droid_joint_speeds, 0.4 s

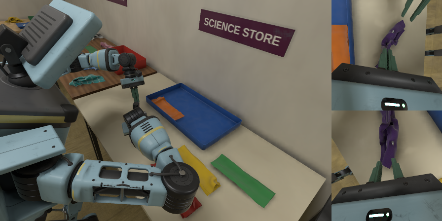R joints 108 47 -89 129 66 -60 19, 443 -78 85, 26 46 -85, 91 -41 6, 27. L joints 115 29 -79 87 106 -80 -49, 541 56 153, -13 -45 -88, -96 27 0, 2. Torso joints 367. Base. Camera 119 -638 714, 53 58 -62, 75 -66 2

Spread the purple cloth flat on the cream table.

[-0.06, -0.11, 0.03, -0.29, 0.12, 0.18, -0.16, 0.76, 0.00, 0.00, 0.00, 0.00, 0.00, 0.00, 0.00, 0.97, -0.001, 0.000, 0.000, 0.000]
